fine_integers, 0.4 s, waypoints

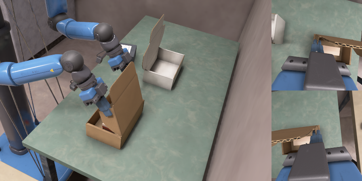R 506 -121 184, 61 0 -79, 2 -100 1, 2. L 509 95 182, 62 -3 -79, -6 -100 0, 2. Base. Camera 777 -708 888, -21 71 -67, 92 37 9
50643,-12125,18405,29697,419,10055,177,50941,9498,18164,29545,-861,10210,178,0,0,0

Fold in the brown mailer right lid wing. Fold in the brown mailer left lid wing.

47276,-11755,15267,27518,-1860,15171,0,47635,9201,15199,27246,1414,14990,0,-2,-9,-1
